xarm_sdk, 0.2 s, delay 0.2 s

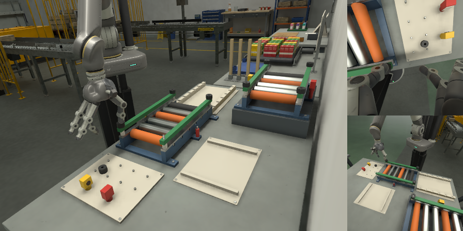R 510 -140 145, 4 0 -100, 28 -96 1, 81, tips 0 -56 176, 30 123 159, 0 48 178, -30 124 157. Base. Camera 1298 -235 538, -81 38 -45, 46 89 -8
arm.set_servo_cartesian([509.5, -140.2, 145.3, 179.2, -2.0, 16.2])
arm.set_gripper_position(454)
arm.move_thumb(0.0, -56.3, 176.2)
arm.move_index(30.3, 122.9, 158.6)
arm.move_middle(0.0, 48.4, 178.2)
arm.move_ring(-30.3, 124.3, 157.2)
base.move(0.0, 0.0, 0.0)

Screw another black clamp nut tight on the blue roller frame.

arm.set_servo_cartesian([481.2, -94.8, 141.5, 177.2, 0.0, 20.1])
arm.set_gripper_position(429)
arm.move_thumb(0.0, -51.6, 176.0)
arm.move_index(30.3, 125.0, 157.3)
arm.move_middle(0.0, 48.7, 178.2)
arm.move_ring(-30.3, 123.7, 157.9)
